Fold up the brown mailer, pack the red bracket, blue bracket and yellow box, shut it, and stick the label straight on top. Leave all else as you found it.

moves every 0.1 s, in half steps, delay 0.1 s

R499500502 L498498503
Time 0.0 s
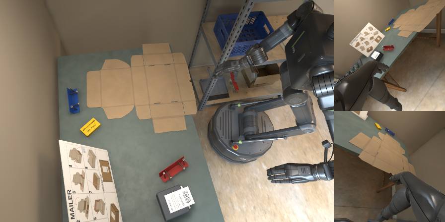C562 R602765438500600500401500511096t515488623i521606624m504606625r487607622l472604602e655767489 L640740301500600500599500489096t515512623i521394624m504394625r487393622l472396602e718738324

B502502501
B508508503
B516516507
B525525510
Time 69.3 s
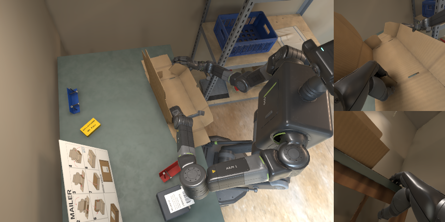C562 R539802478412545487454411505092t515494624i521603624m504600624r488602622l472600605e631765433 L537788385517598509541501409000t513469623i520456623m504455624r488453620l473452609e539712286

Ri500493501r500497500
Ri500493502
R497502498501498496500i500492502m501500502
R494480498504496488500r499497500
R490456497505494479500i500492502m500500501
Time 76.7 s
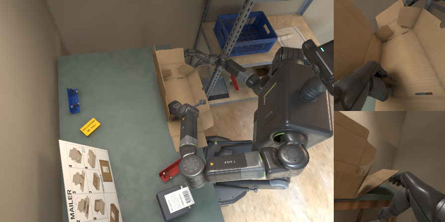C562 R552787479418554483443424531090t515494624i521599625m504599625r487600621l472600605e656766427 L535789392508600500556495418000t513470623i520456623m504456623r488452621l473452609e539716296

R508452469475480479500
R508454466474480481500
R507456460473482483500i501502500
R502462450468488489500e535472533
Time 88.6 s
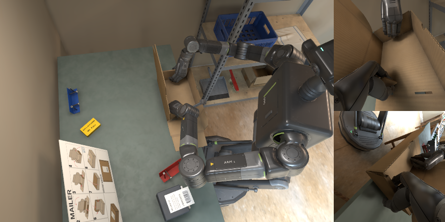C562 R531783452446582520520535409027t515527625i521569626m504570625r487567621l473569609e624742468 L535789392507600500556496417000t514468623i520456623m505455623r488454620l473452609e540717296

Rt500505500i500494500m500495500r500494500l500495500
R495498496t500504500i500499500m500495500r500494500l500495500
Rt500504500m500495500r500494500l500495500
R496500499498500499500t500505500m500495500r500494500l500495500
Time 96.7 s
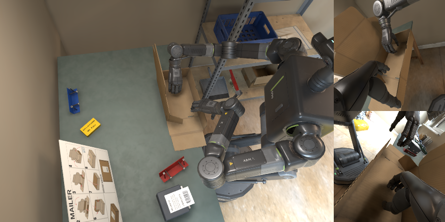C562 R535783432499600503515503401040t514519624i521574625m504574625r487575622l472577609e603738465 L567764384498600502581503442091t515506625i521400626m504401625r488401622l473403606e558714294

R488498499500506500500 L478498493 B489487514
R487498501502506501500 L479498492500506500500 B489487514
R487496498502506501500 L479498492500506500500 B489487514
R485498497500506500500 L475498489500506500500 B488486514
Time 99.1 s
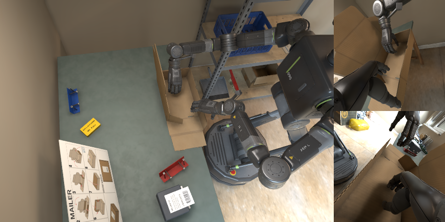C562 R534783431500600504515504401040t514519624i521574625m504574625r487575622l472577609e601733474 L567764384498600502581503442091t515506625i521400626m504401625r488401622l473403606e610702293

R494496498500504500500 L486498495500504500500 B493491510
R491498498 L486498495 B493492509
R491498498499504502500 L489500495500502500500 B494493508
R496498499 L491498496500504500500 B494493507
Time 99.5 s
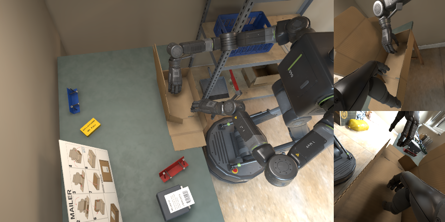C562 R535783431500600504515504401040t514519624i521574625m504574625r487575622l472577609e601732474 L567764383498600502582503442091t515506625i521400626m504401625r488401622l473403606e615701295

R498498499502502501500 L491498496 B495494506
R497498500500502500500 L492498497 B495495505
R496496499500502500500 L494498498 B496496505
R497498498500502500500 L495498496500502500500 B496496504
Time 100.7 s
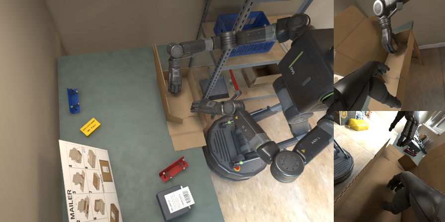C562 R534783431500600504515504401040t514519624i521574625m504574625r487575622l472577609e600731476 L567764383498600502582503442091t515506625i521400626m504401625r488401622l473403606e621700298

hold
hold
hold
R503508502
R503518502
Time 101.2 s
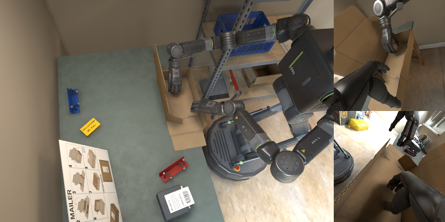C562 R534783431500600504515504401040t514519624i521574625m504574625r487575622l472577609e601731476 L567764383498600502582503442091t515506625i521400626m504401625r488401622l473403606e621700298

R504526505500502500500
R502524504
R504526505
R504524505
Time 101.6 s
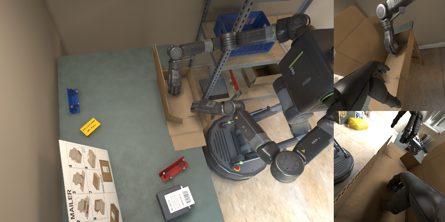C562 R535788432500600503514503401040t514519624i521574625m504574625r487575622l472577609e601732475 L567764383498600502582503442091t515506625i521400626m504401625r488401622l473403606e621700298

R504522505
R505522506503502500500
Ri500502501
Rm499502501
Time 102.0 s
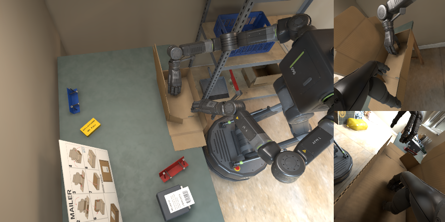C562 R535788432499600501514502401039t514519624i521573625m504573625r487575622l472577609e601732474 L567764383498600502582503442091t515506625i521400626m504401625r488401622l473403606e621700298

Rt501500500
Ri500503501 L499510502502492504500
R502520507503500500500 L495532504504478508500
R502520507501500498500i501504501 L494554505506468512500
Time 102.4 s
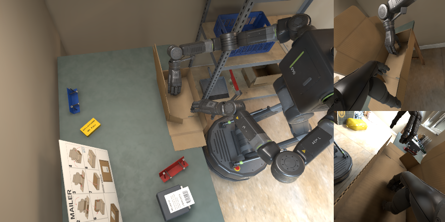C562 R535788432499600501513501401039t514520624i521573625m504573625r487575622l472577609e601733475 L567765383496600503583505445091t515506625i521400626m504401625r488401622l473403606e621701298

R502520507498500499500m500502501 L492560507507462515500
Rt501499500m500502501 L483546500507464518500
L465518487508470523500
Ri500503501 L451494479508476526500
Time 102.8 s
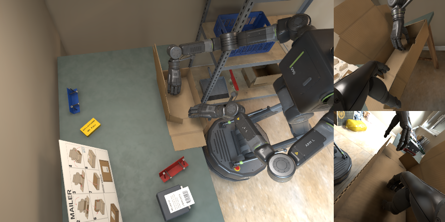C562 R534788432500600499513499401039t515521624i522574625m504575625r487575622l472577609e601732474 L564775384486599505593515467091t515506625i521400626m504401625r488401622l473403606e623715301

Rt500498501 L449488475507478528500e513524499
Rt500497501 L453488483505478526500
Ri499504501 L460486493504478528500
L465488504503478527500t499498500
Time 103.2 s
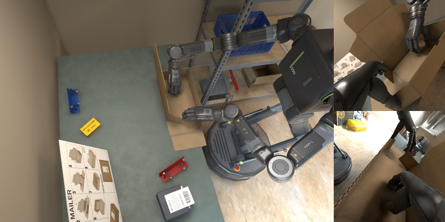C562 R534788432500600499513499401039t515521624i521574626m504575626r487575622l472577609e601732474 L555773380470595506593531480092t516507624i521400626m504401625r488401622l473403606e626720301

L468490509503478527500
Rt500496500m500501500 L465490517502476524500t499496500
Ri500504500 L464492528501472518500
L467494548502474511500t499496501
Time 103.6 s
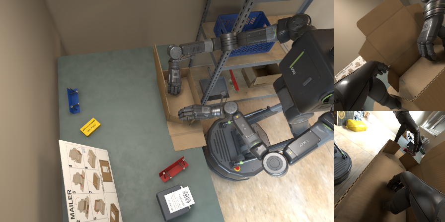C562 R535788432500600499514499401039t515520624i521574626m504575626r487575622l472577609e601732474 L547771382452587501587549497092t515507624i521400626m504401625r488401622l473403606e626728307

L473498567500478503500t500496501e467518590
Rt500496501i500505500 L481500560500486497500e470506575
L490498537t502497501
L497500510
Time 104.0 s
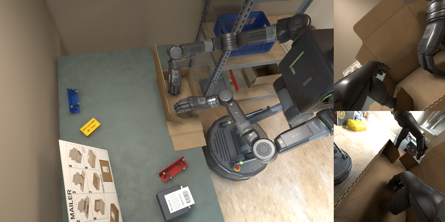C562 R534789432500600499514499401040t515520624i521575625m504575625r487575622l472577609e601732474 L542770392450587495586550509089t513504624i521400626m504401625r488401622l473403606e620732323

Rt500495501 Lt502500500
Rt500501500i500500501m500499500 Lt502501500
Rt500506500i500497500m500498500 L502500494t502502500
Rt500506499 L508500462
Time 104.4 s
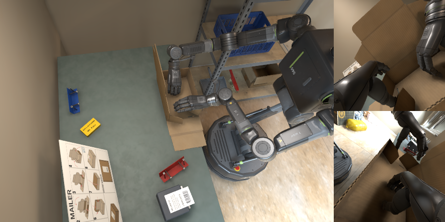C562 R534788432499600500514500401040t515520624i521575625m504575625r487575622l472577609e601732474 L542770392450587495586550509088t515503625i521400626m504401625r488401622l473403606e620732324

L518500424500502497500t502502500
Rt500504500 L526498397501504496500t501502500e537482403
Rt500502500 L527498396502504494500e541474401
Ri500497500 L522498399501504488500t499500500e539466410
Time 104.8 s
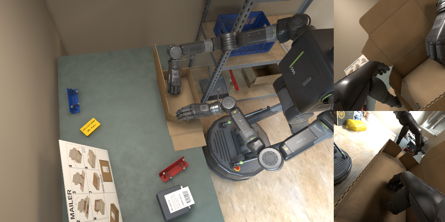C562 R534789432500600499513500401039t515521624i521576625m504573625r487575622l472577609e601732475 L546770378452588496587548507090t516506625i521400626m504401625r488401622l473402606e624731313

Rt500502500m500501500 L516500410500506480500e535460422
Rt500502500 L510500425500508473500e523454438
Rt500501500i500498500 L507502443502508467500e512452454
L504504464500508466500e498456472
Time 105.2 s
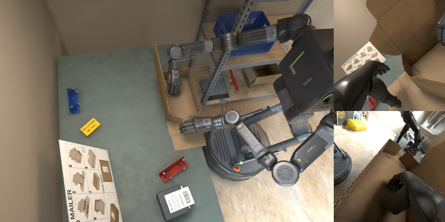C562 R534789432500600500513500401039t515521624i521576625m504574625r487575622l472577609e601732474 L550771362464593498593536503090t515505625i521400626m504401625r488401622l472402606e631723297

L509508482500510463500
Rt500502500 L518516516499512464500
Rt500503500 L518522546499512467500
L490530565499510474500
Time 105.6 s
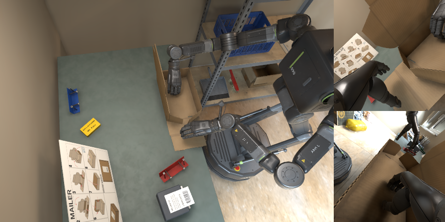C562 R534789432500600500513500401039t515520624i521575625m504574625r487575622l472577609e601732474 L553773360487599501599513497090t515505625i521400626m504401625r488401622l472402606e630716294

L457530565502506484500
L455526551512496494500
L474522538523488499500e492520528
L493522537530482500500
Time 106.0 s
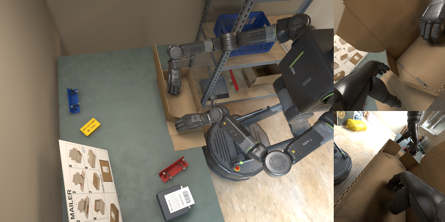C562 R534789432500600500513500401039t516521624i522576625m504574625r487575622l472577609e601732474 L548779372497600505600503496090t515505625i521400626m504401625r488401622l472402606e622718305

L494522545529480501500
L495526558527480500500
L490524565524482501500
L485518568520484500500
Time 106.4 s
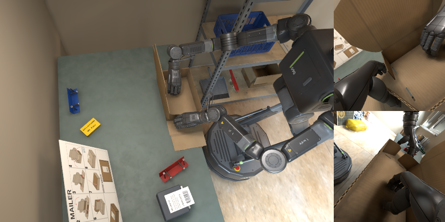C562 R534789432500600500513500401039t515521624i521576625m504574625r487575622l472577609e601732474 L546783381495597524600503509090t515505625i520400626m504401625r488401622l472402605e622724310

L478512568516488499500t500498500i501501500m500501500
L467510565511492498500t501494501i501504501m500502500e475508564
L462506559508494499500
L482504544504498498500
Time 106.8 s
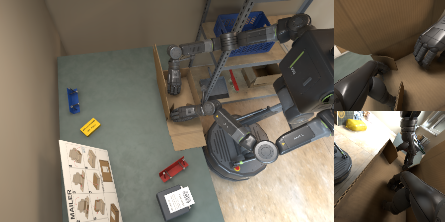C562 R534789432500600500513500401039t515520624i521576625m504574625r487575622l472577609e601732474 L541786394494594533599501517084t514502625i521404626m504402625r488401622l472402605e620729320

L512502531501498496500t501501500i500499500
L530502520501500496500t501503499i500498499m500499500
L533502512501500496500t501504499m500498500
L516498475500502500500
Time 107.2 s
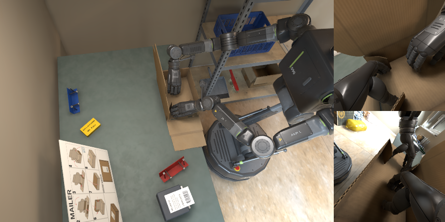C562 R534789432500600500513500401039t515521624i521576625m504574625r487575622l472577609e601732474 L543786400495594534598498517082t514500625i521404626m504403625r488399621l472402605e618730326

L502496432496504505500
L505492399494506508500t500503500i500499500r499501500e526484417
L520488395491508508500e532480409
L531482404484508508500i500499500e531476416
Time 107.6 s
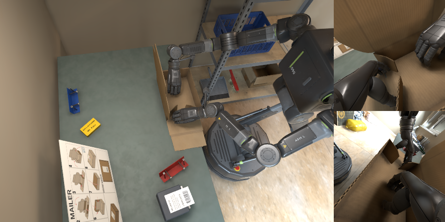C562 R534789432500600500513500401039t515521624i521576625m504574625r487575622l472577609e601732474 L545786387493595531599502515087t515504625i521402626m504401625r488400622l472402605e621729317

L531478416476506509500t500501499i500499500
L519482450481504506500
hold
L501500498t500501500
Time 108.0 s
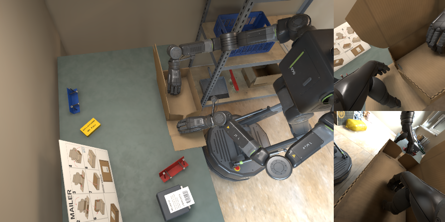C562 R534789432500600500513500401039t515521624i521576625m504574625r487575622l472577609e601732474 L550782373489597521599509511089t515505624i521401626m504401625r487400622l472402605e627725304

L499500502
hold
hold
hold
L499500502
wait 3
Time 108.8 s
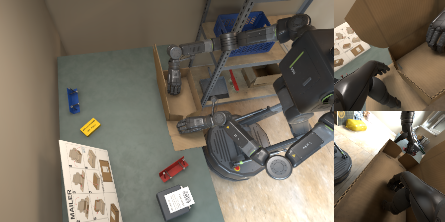C562 R534789432500600500513500401039t515521624i521576625m504574625r487575622l472577609e601732474 L550782373490597520599508511090t515506624i521401626m504401625r487400622l472402605e627725304

L529496477501496516500
L558492455502490531500
L577496450503488540500
L573502462503488540500e589540456
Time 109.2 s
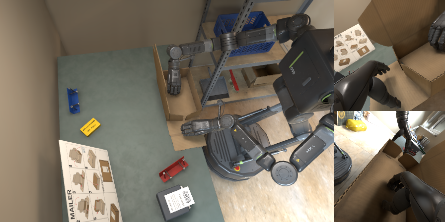C562 R534789432500600500513500401039t516521624i522576625m504574625r487575622l472577609e601732474 L556782368477595520597521514090t515506624i521401626m504401625r487400622l472402605e633728298

L569514476503488540500e583544474
L566520484503488540500e581550488
L565528496503488540500e576556501
L566534501503488540500e571556512
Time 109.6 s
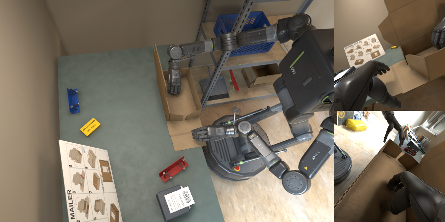C562 R534789432500600500513500401039t515520624i521576625m504574625r487575622l472577609e601732474 L568784363451585519587545522090t515506624i521401626m504401625r487400622l472402605e649736292

L567538507503488540500e564556525
L566540508503486540500e558554533
L560544509505486541500e548552540
L553548512505488541500
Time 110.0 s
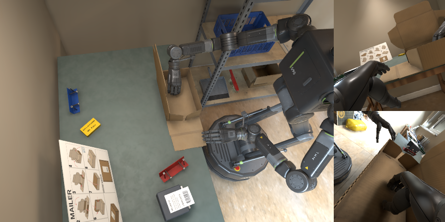C562 R534789432499600500513500401039t515521624i521576625m504574625r487575622l472577609e601732474 L580790364429569515570565530090t515506624i521401626m504401625r487400622l472402605e662747296

L536560512503488540500
L522570511503488540500
L507576510502488538500
L498574509503490537500
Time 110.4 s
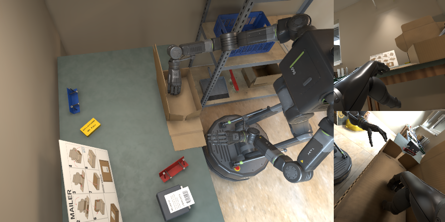C562 R534789432499600500513500401039t515521624i521576625m504574625r487575622l472577609e601732474 L587802366412547510547580537090t515506624i521401626m504401625r487400622l472402605e668757308

L480550503502492524500
L462522494500496510500
L448502487
L448496487
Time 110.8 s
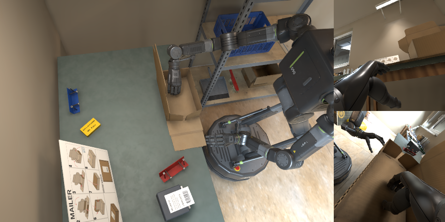C562 R534789432499600500513500401039t515521624i521576625m504574625r487575622l472577609e601732474 L582809366406533506533586539090t515506624i521401626m504401625r487400622l472402605e665763324

L464470496504498495500
L482440504509496494500e491484461
L492420511512496494500
L494418515513496492500m500499500
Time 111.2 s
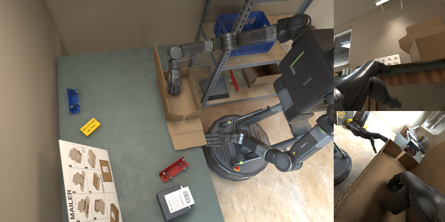C562 R534789432499600500513500401039t515521624i521576625m504574625r487575622l472577609e601732474 L576802366407536506535583543090t515506624i521401626m504402625r487400622l472402605e662761321

L493420522515496489500
L494420532519498487500i500498499
L493424540521500481500i501497499
L494426545524502478500i501496499
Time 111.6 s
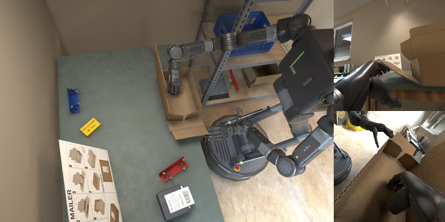C562 R534789432499600500513500401039t515521624i521576625m504574625r487575622l472577609e601732474 L575787371410542509540575553089t515506624i520404626m504401625r487400622l472402605e662759315

L493434550525504473500i501496499e488498503
L490438555525504473500i501496499e479500515
L483448560523500482500e474508538
L477456562523492492500i501497500e474516563
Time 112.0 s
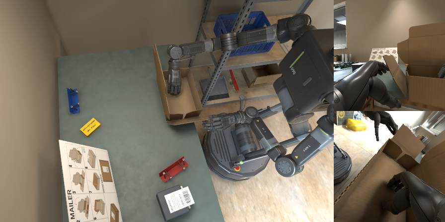C562 R534789432499600500513500401039t515521624i521576625m504574625r487575622l472577609e601732474 L574775380418554518552558563091t515506624i521400625m504401625r487400622l472402605e661759316

L483476547516492499500
L491490523i501500500
hold
Ri500497500 Li501502500
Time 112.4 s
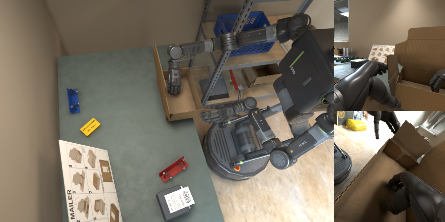C562 R534789432499600500513500401039t515521624i521576625m504574625r487575622l472577609e601732474 L572770388418554520550551570092t515506624i521398625m504401625r487400622l472402605e657761325

L498500499
Li501502501
L497500500t500498500i500505501m500502500r500502500l500502501
L491500506493502502500t500492500i500510501m500508500r500508500l500507503
L479500512484504508500t500488500i500513500m500512500r500512500l500511503
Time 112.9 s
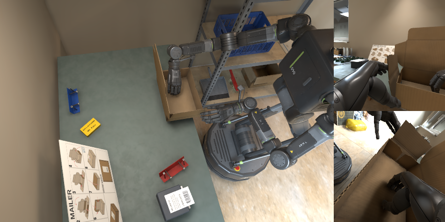C562 R534789432499600500513500401039t515521624i521576625m504574625r487575622l472577609e601732474 L572770388418553520550551570088t515504625i521401625m504402625r487402622l472403606e657761325

L474502518476504512500t500489500i500512500m500512500r500512500
L473502517475504514500t500499500i500501500m500499500r500504500l500501500
L478500516475504514500t500493501i500501501m500498500
L479496515478502516500t501483500i500506501m500501500l500498500
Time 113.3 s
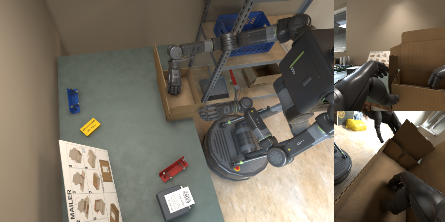C562 R534789432499600500513500401039t515521624i521576625m504574625r487575622l472577609e601732474 L567771390414549514547565560069t515494625i521410625m504411625r487413622l472411609e654760327

L485494514480508507500t501474497i500513500m500506499r500499500
L490492510480514497500t501481497i500510500
L493488510478518489500t502483496i500513498m500511499r500503500l500504501e481480469
L493486510478520486500t501492499i501511499r500509500l500509501
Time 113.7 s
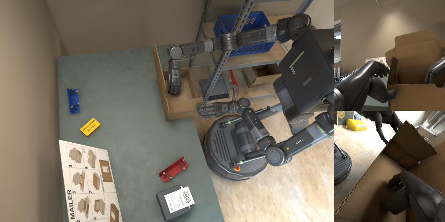C562 R534789432499600500513500401039t515521624i521576625m504574625r487575622l472577609e601732474 L565770393414549512548574547048t515479624i520417626m504416625r487412622l473410609e651759327

L491484513476522485500t501499500i502507499m500506500r500512500l500512500
L492486514473522485500t500503501i502503500m500500501r500509500
L492490514473520485500t501501500
L492498511473520485500t501502500i501500500
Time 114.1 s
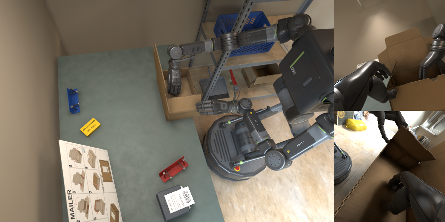C562 R534789432499600500513500401039t515520624i521575625m504574625r487575622l472577609e601732474 L564768394420559514560575528043t515480624i520422625m504423625r487424622l473423609e647755321

L493502510473518485500t500502500i501499500m500499500
Rt500502500 L494504508472518484500t500503500e473474480
L494506508470516483500t500503500i501499500
L494506508469516485500t500503500
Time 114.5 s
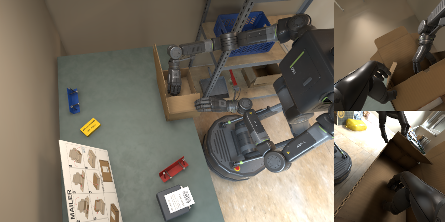C562 R534788432499600500513500401039t515520624i521575625m504574625r487575622l472577609e601732474 L563768396428568511569572508046t515482624i520420625m504422625r487425622l473423609e643751318

L496508509469516485500t500506500i501498500m500496500r500493500l500493500
L498508509468516486500t500507500i501496500m500494500r500490500l500490500
L498506506477512491500i502496500r500492500
L499504504489506495500i502497501l500497500
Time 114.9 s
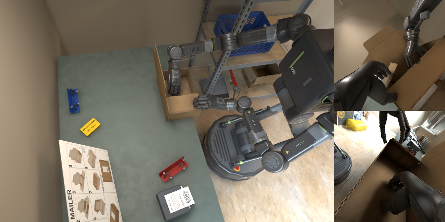C562 R534789432499600500513500401039t515520624i521575625m504574625r487575622l472577609e601732474 L563769397435576503575565486058t515489624i520416625m504417625r487417622l473415609e638747316

L499502502
hold
R499500502500500500500 L499500502500500500500i501501500
Li501502500
hold
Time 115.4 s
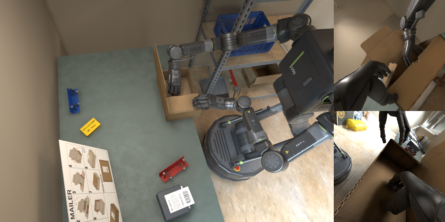C562 R534788432500600500513500401039t515520624i521575625m504574625r487575622l472577609e601732474 L563770397436577502575564484061t515490624i521413626m504416625r487415622l473413609e637746316

Li500503500
R503500500
L501500498i500503500
R504506501 L501502496492502497500
R506516502501500498500t500499500 L503504492482506491500i500504500
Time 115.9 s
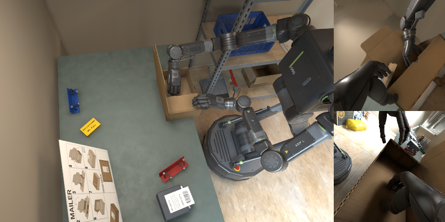C562 R534788432500600500513500401038t515521624i521574625m504574625r487575622l472577609e601732474 L563770397436577502575564484061t515491624i521414626m504416625r487415622l473413609e637746316

R508520503i500501500 L504504491471510486500
R508520503 L504506491466512485500
L502506491464512488500i500505499
L503508492464512491500e473474500
